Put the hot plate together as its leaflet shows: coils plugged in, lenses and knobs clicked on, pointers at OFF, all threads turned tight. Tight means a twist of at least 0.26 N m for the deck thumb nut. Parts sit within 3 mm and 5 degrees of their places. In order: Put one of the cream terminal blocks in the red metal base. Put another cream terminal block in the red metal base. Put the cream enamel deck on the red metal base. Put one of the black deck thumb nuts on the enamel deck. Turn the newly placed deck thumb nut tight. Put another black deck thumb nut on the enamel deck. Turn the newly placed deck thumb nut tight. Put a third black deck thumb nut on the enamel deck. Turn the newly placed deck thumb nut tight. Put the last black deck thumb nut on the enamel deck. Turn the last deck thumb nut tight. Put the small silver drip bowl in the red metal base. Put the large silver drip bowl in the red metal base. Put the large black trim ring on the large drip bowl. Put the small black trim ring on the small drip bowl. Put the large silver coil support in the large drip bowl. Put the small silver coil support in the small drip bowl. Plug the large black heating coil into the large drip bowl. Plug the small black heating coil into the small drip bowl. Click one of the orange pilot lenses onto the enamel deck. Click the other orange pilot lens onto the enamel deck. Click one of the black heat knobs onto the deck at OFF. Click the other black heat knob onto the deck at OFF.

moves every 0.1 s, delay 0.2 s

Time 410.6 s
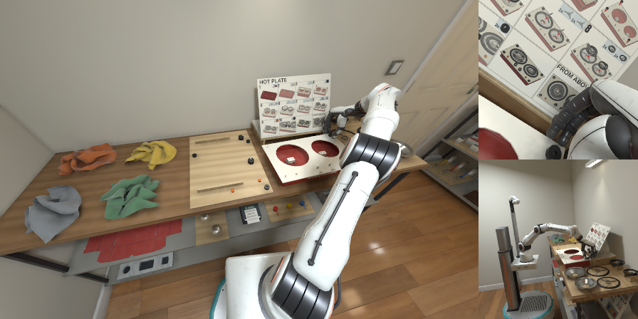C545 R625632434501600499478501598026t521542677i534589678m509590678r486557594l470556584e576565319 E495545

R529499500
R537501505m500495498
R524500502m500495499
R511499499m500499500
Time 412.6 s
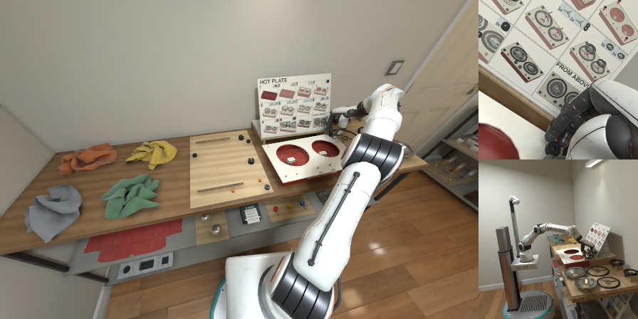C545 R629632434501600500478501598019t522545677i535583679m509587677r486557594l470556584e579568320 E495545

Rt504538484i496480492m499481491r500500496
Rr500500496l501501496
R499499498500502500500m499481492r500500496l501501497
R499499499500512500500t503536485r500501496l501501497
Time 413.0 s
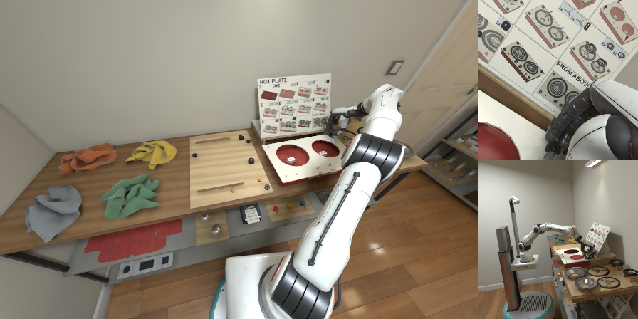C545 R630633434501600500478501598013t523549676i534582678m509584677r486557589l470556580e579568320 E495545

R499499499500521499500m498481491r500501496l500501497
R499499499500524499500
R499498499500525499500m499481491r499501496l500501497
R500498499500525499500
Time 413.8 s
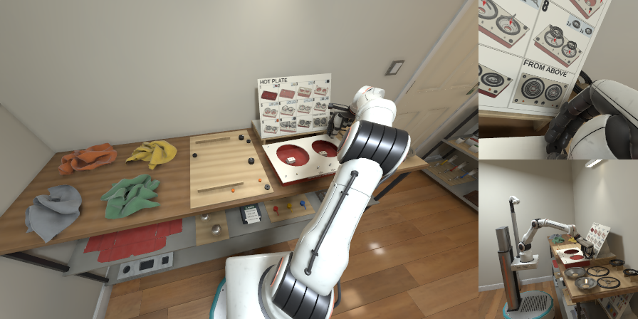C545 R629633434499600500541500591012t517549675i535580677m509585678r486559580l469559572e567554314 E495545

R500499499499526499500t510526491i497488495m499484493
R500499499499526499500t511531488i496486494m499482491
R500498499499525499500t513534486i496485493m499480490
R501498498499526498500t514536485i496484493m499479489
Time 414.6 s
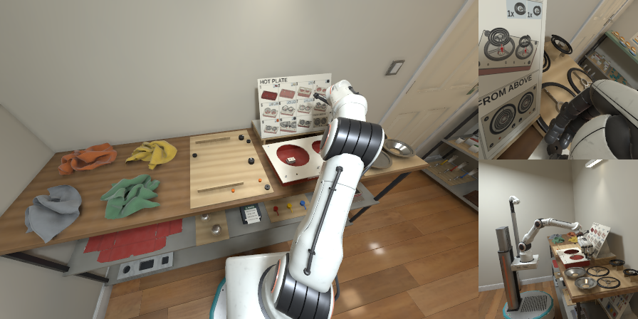C545 R629632435500600500589499545010t514550675i535578676m507585678r485561579l469559572e561557320 E495545

hold
Rt514526491i497490496m500484493
Rt504508498i499497499m500495498
Rt500499500i500501500m500501500
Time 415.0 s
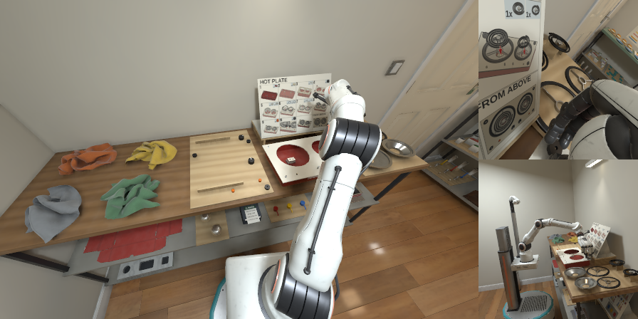C545 R629632435501600500589500545011t514549675i535578677m508585678r485561579l469559572e560557320 E495545

Rt500499500i500501500
Rt501498500i500502500m500501500
Rt501498500i500502500m500502500
Rt502494500i500509500m500506500r500499502l500499502
Rt505492501i499514500m500507500r500499505l500498505
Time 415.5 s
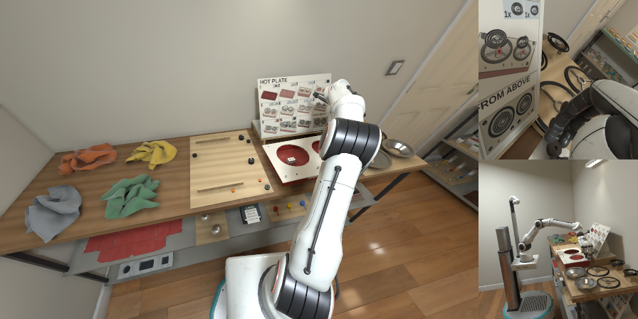C545 R629632435501600500590499544017t514546675i536581677m508588678r485561579l469559572e560557321 E495545

Rt506494501i498514500m501505500r500499505l500498504
Ri498506501r500498509l501498507
Rt503499501i499500501m501500500l501500505
Rr500499507l501500504
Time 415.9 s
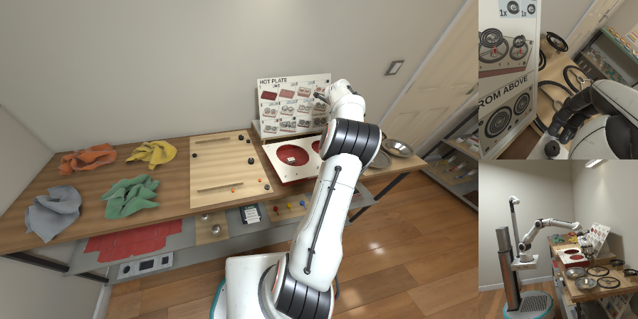C545 R629632434501600499590500544035t520539676i534596677m508594678r486558586l469557578e560557321 E495545

Rr500500503l501500502
Rr500500502l500500502
R499499499l500499502
R499499499500498500500t501502500m500499500l501499502
R499499499500490500500t501501500i500499500
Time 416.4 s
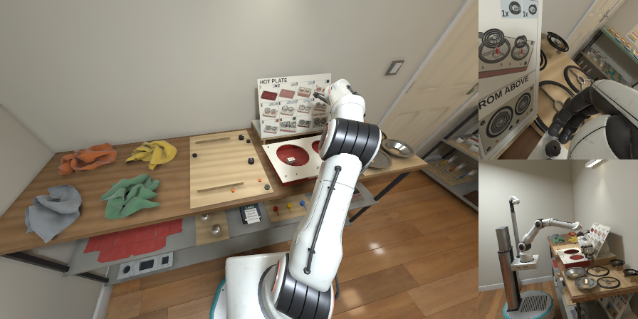C545 R629632435501600499590500544034t521539677i534594678m509594678r486557593l469556583e560557321 E495545

R500499499500481500500
R500499498500474501500i500499500
R500499498501471501500
R500499498501471501500
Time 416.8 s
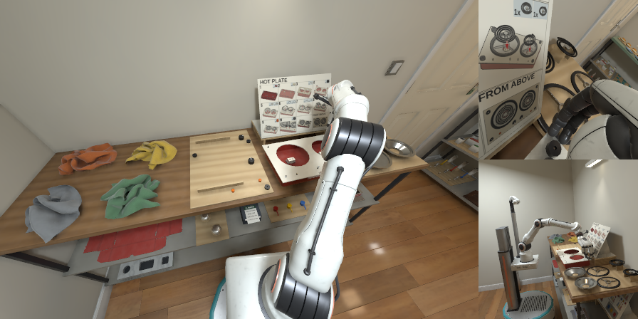C545 R629632435501600499582500557032t522540677i534594678m509593678r486557594l470555584e561555319 E495545

R500499498501472500500t499500500
R501499499502473501500
R500499499502473501500
R501499499501473501500
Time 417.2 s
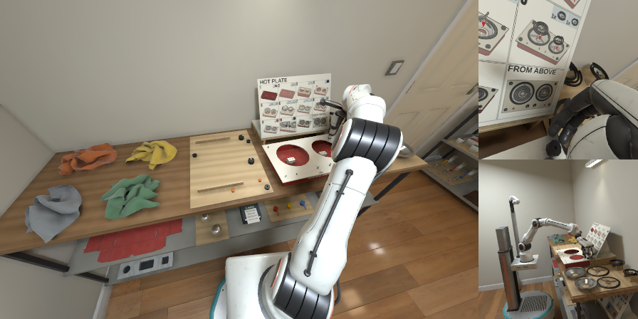C545 R629632434502600498546501589032t522540677i533593678m509593678r486557594l470555584e566554315 E495545

R500499498501472501500
R500499498501471502500
R501499498501473502500
R500499499501477502500t500503500i500498500m500497500
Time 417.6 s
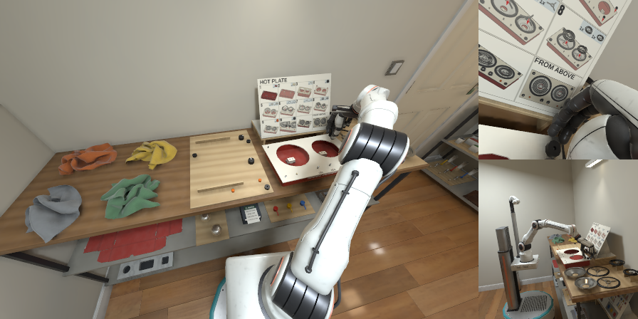C545 R629632434502600499506501600032t521540677i534593678m509593678r486557594l470555584e574561317 E495545

R500499499500487501500t500505500i500495500m500495500
R499499499500496501500t500505500m500495500
Rt500505500i500495500m500495500
Rt500505500i500495500m500495500
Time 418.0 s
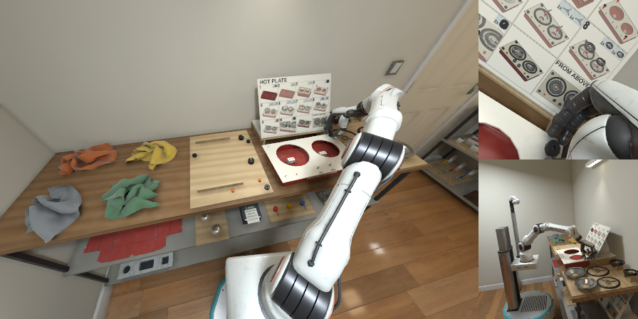C545 R630633434502600499478501598025t521544677i534590678m509589678r486557594l470555584e579568320 E495545

Rt500502500i500495500m500495500
Rt500500499i500495500m500499500
Rt500508498i500497499m500496498
Rt502524493i498491497m499490495r500500497l500501497
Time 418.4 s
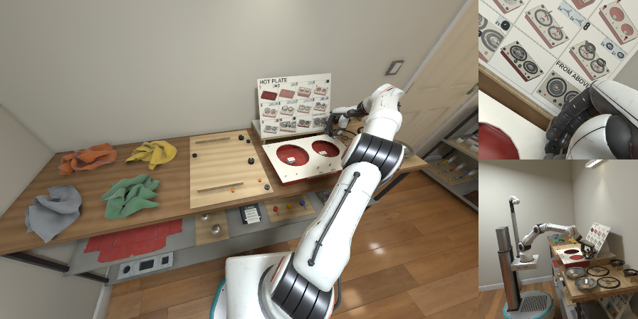C545 R630632434501600500478501598018t521546677i534585678m509586679r486557594l470555584e579568320 E495545

Rt504537486i497485494m499483492r500500496l501500496
Rt503530489i497487495m499486494r500500496l501501496
Rt503532488i497485494m499485493r500500496l501501496
R499499499500501500500t503535485i497483493m499484492r500500496
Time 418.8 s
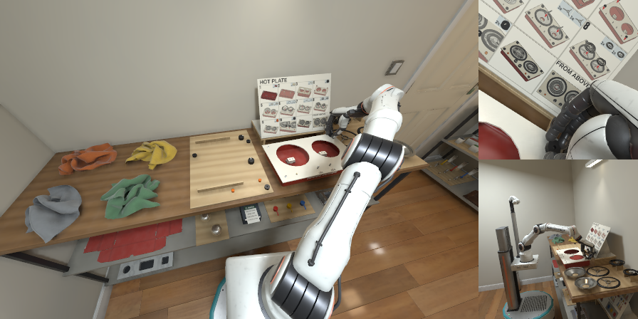C545 R630633434501600499479501598013t522549676i534584678m508584678r486557590l470556581e579568320 E495545

R499499499500509500500t504539483i497482492m500482491r500501496l500501497
R499498500500519500500r500501496l500501497
R499498500500524499500i496482493r500501496l500501497
R499498500501525499500r500501496l500501497
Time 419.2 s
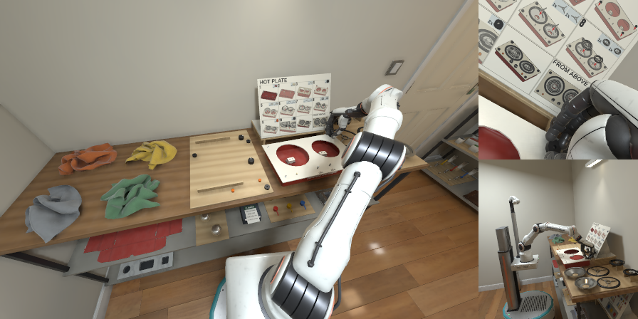C545 R630633434500600499493501600012t520550676i534583677m509583677r486558585l470558576e576563318 E495545

R499498500501526499500
R500498500500526498500t511538484m498480491r499502498l500501498
R500498499500526498500
R501498499500525499500t517538484i497487495m498479490r499502498
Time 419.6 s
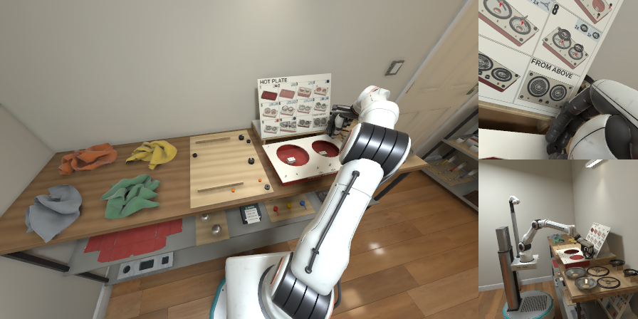C545 R629633434499600500526501597011t513550675i534580677m510585678r486559581l469559573e571557315 E495545

R502498499499526499500
R502498498499526499500t522538484m499477489
R502498498499527499500t525538484
R503498497499527499500
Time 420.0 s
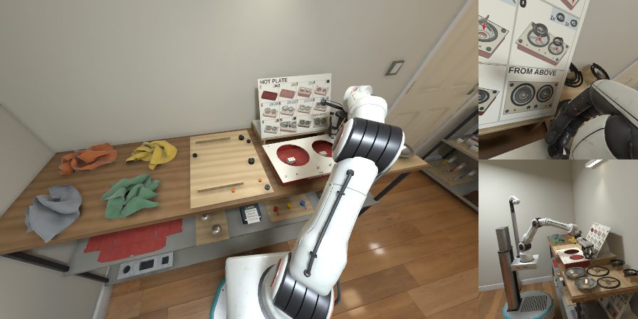C545 R629632435499600500559500581009t507552674i534577676m509587678r485561579l469559572e565553314 E495545

R502498498499527499500t529537484m497474488
R501498498499525499500t530537484i496487494
R500498500499517499500t530536484i495484493m498479490
hold
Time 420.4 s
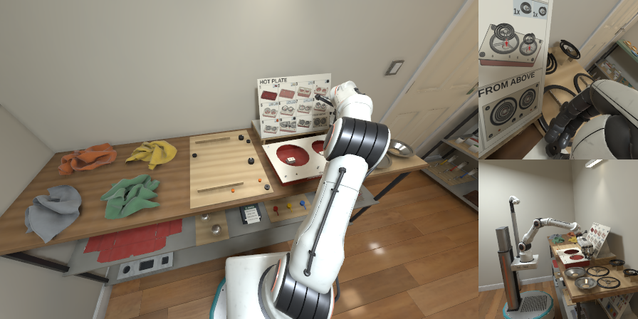C545 R629632434500600500587500550007t508553674i535580677m510584677r485561579l469559572e561556319 E495545

R500498499t532537484
hold
Rt522532489i496487495m498482492
Rt510512497i498495498m499493497
Rt500499500i500501500m500501500
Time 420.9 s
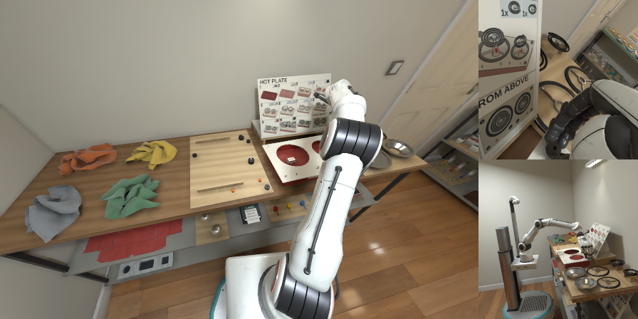C545 R629632434500600500589500545007t508553674i535579677m510584678r485561579l469559572e561557320 E495545

Rt501499500
Rt502498500i500502500m500501500
Rt502498500i500502500m500502500
Rt503494500i500506500m500505499r500499501l500499501
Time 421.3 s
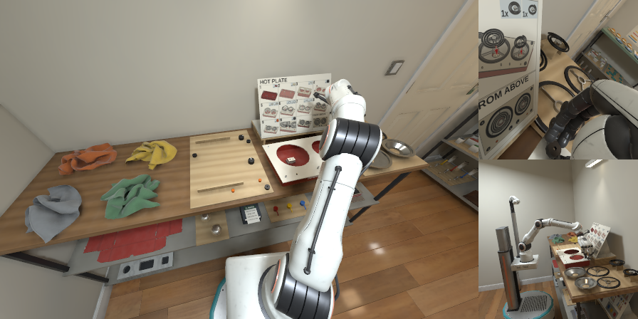C545 R629632434500600500590500544012t506550674i535581677m510586678r485561579l469559572e561557321 E495545

Rt510488502i501513501m500509500r500500505l501498505
R499499499t512489502i500514501m499506500r500498505l500498504
Rt509495502i498506501r500498509l501498507
Rt505499501l500500505
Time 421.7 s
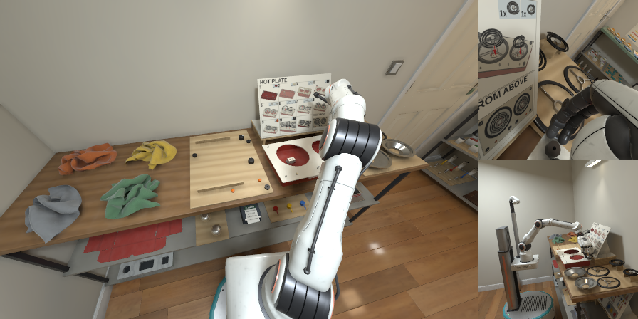C545 R629632434500600499590500544034t516539676i536594678m510594678r486560584l469558576e561557321 E495545

Rr500501505l500501504
Rr500500503l501500502
Rt501501500l501500502
Rr500499502l501499502
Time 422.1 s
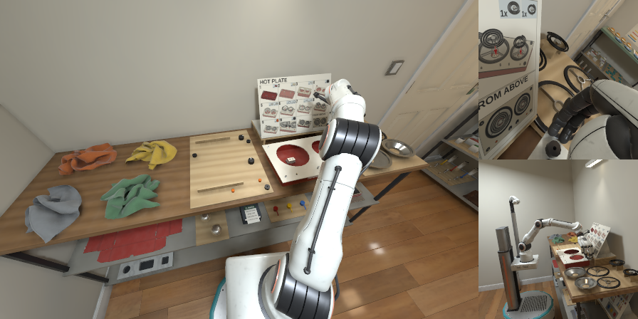C545 R629632434500600499590500544035t521538677i534594678m509594678r486558592l469557582e561557321 E495545

R499499499500499500500t501501500i500499500m500499500r500499502l501499502
R499499499500491500500t501504500i500498500r500499501
R500499498500482500500t500501500i500499500
R500499498500476500500
R500499498501472501500
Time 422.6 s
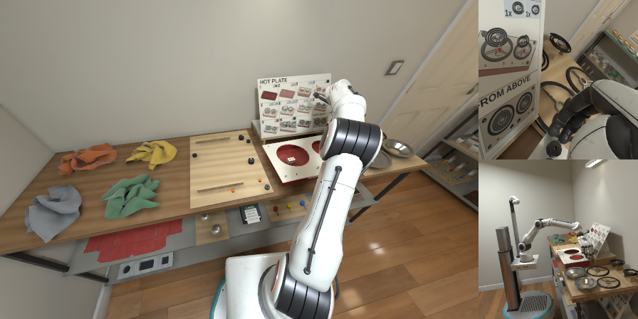C545 R629632434501600499585500552031t522541677i534593678m509594678r486557594l470556584e561555319 E495545

R500499498501471501500
R501499498501472501500
R500499499501473501500
R500499499502473501500
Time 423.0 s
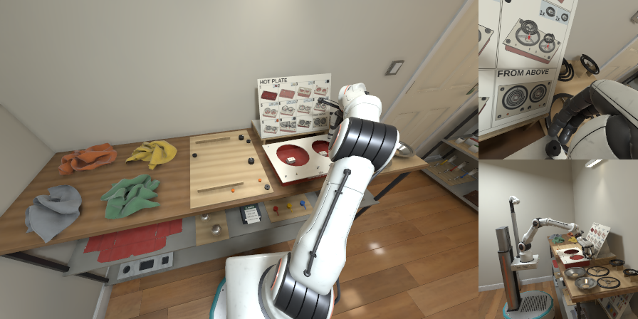C545 R629632434501600498557501582032t521540677i534593678m509593678r486557594l470556584e565554315 E495545

R500499499502473501500
R500499498501473501500
R500499498501471501500
R501499499501472502500
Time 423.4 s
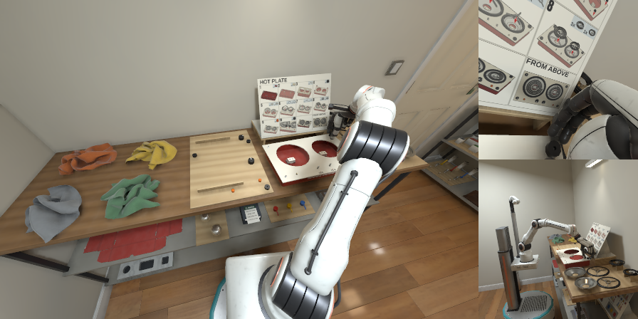C545 R630632434502600499519501598032t521540677i534593678m509593678r486557594l470556584e571558316 E495545

R500499499500476502500t500501500i500499500
R500499498500485501500t500505500i500495500m500496500
hold
R499499498500499501500t500504500i500499500m500495500
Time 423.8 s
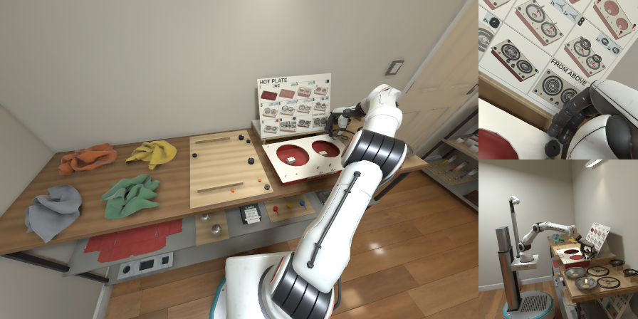C545 R630633434502600499484501599031t521540677i534593678m509593678r486557594l470556584e577565319 E495545

Rt500504500i500502500m500495500
Rt500504500m500495500
Rt500504500m500495500
R499499499t501509497i499494499m500496498r500500499
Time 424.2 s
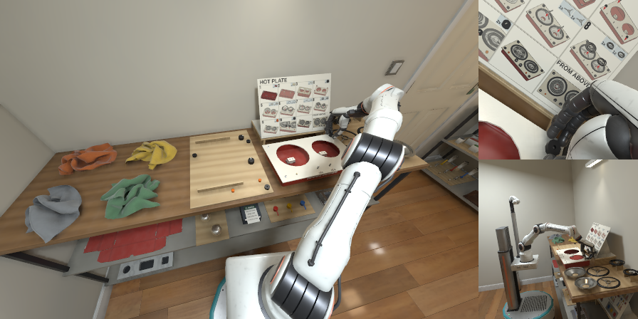C545 R630633434501600499478501598021t522546677i534591678m509587678r486557594l470556584e579568320 E495545

Rt502524491i498487496m499489494r500501496l500500497
Rt504537484i497482494m499483491r500500496l501500496
Rt504537484i498484494m499482491r500500496l501501496
Rr500500496l501501496
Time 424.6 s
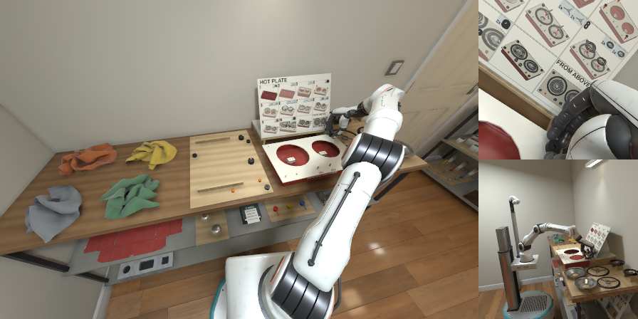C545 R630633434501600499478501598015t522549676i533586677m509585677r486557591l470556582e579568320 E495545

Rt503536485m499482492r500501496
R498498500501507500500t502536485r500501496l500501497
R498498500501518500500r500501496l500501497
R498498500500524500500
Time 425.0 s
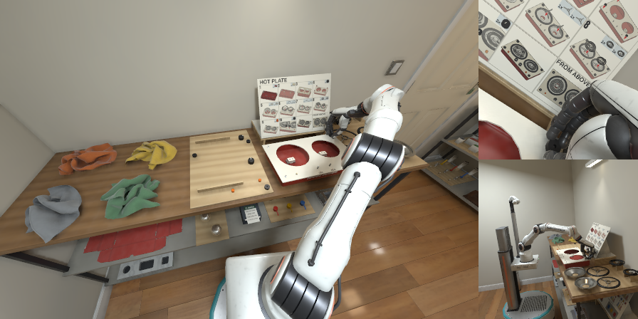C545 R630633434501600499483501599014t523550676i534585677m508585677r486558585l470557577e578566319 E495545

R498498501500525499500r500501496l500501497
R499498501500525499500
R499497500501525499500t509536485r499502498l500501498
R500497500501525498500
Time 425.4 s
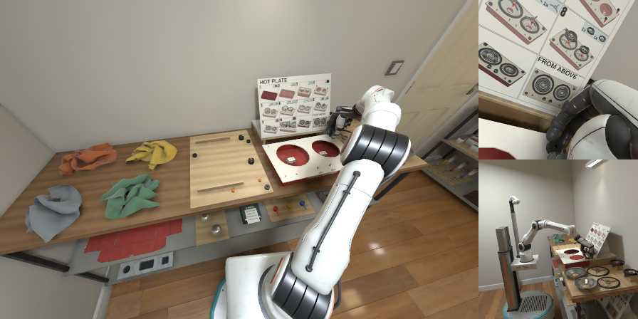C545 R630633434499600499520501598012t516551675i534583676m508585677r486559581l469559573e571557315 E495545

R500498500500525498500t514536485i497489496m499481491r499502499
R501498500499526499500
R501498499499526499500t518535485
R502498499499526499500t521535485m499479490r500501499
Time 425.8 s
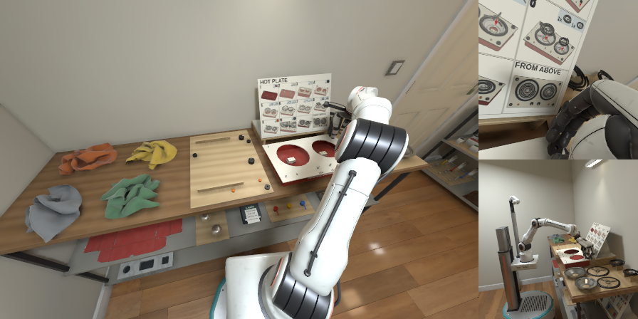C545 R629633434499600500554501584010t510552674i533580675m509587677r485560580l469559573e565553314 E495545

R502498498499527499500t524535486m499478490
R503498498500527499500t526535486
R502498497500527499500t528535485m498476489
R499497500499519499500t526535485i497487495m499484492
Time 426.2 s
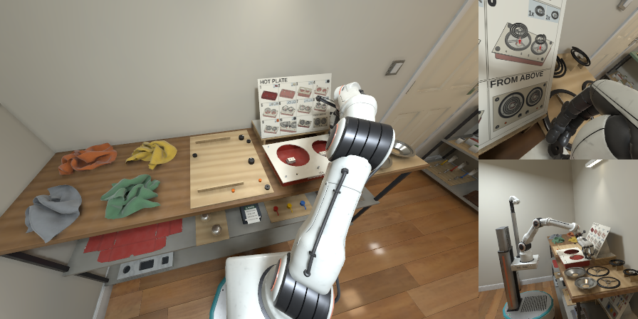C545 R629633434499600500581500559008t509553674i534582676m509582676r486561579l469559572e562554317 E495545

R499497500499509499500
R499497500499503499500t528535485i496486494m498484492
hold
Rt521532487i496487495m499485493
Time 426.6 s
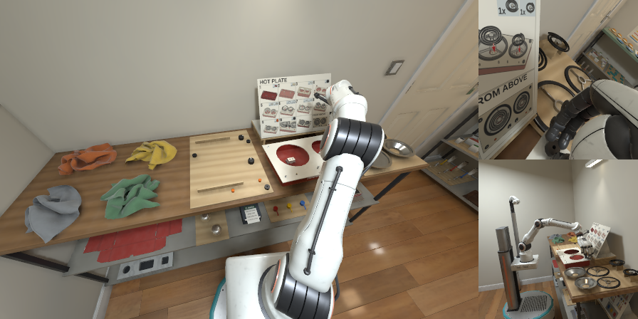C545 R629633434500600500589500545007t509553674i535582676m509582676r486561579l469559572e561556320 E495545

Rt513514496i498494498m500493497
Rt500499500i500500501m501500500
Rt501499500i500501500m500501500
Rt501498500i500502500m500501500
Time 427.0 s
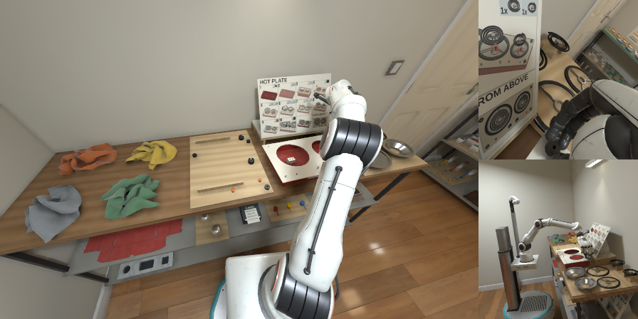C545 R629632434500600500589500545009t508553674i535583677m509583677r486561579l469559572e561557320 E495545

Rt502498500i500503499m500502499
Rt502497500i500504500m501504499
Rt508488502i500511501m500510501r500498506l501497504
Rt512487503i499509502r500498505l501496505
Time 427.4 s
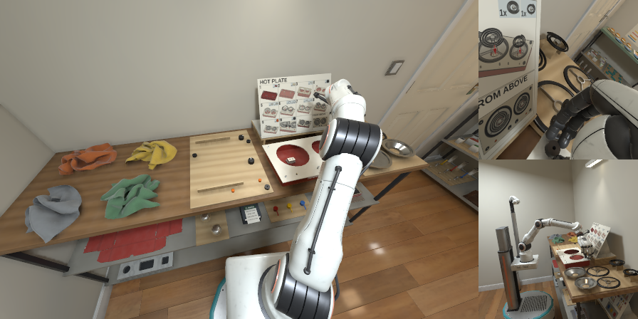C545 R629632434501600500590500544016t508549674i535586676m509586676r486561579l469559572e560557321 E495545

Rt510492502i499505501m500504501r500497509l501498507
Ri499499501r500500505l501499504
Rt501501500i499499500r500501505
R500499499t501501500r500500503l500500502
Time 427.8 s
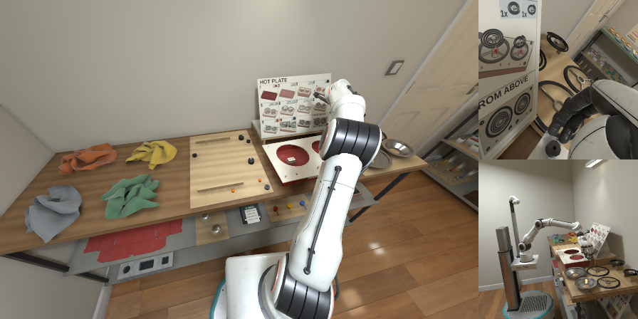C545 R629632434501600500590500544035t520538676i534595678m509594677r486558589l470556580e560557321 E495545

Rm500501501r500500503l500500503
Rr500499502
Rr500499502l501500503
hold
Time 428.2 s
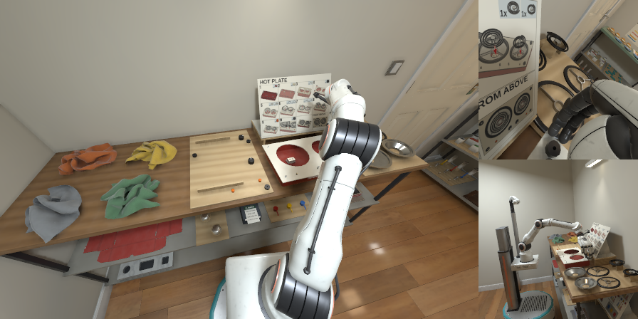C545 R629632434501600500590500544034t521539676i533594678m509595678r486558593l469555584e561557321 E495545

R499495499t500499500i500501500
R497485498500499500500
R489477497500497500500
R469481494500492500500
R452491491500487500500
